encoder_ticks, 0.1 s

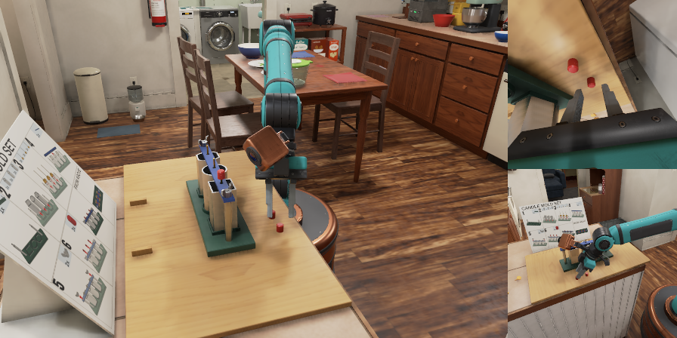R joints 3 3 100 0 45 0, 801 -36 53, 53 -2 -85, 5 100 0, 35. Base. Camera 1549 -106 537, -89 1 -45, 2 100 -1
2080,2080,3180,2049,2563,2046,35,0,0,2048

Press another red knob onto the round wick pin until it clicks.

2080,2088,3187,2050,2548,2046,35,0,0,2048
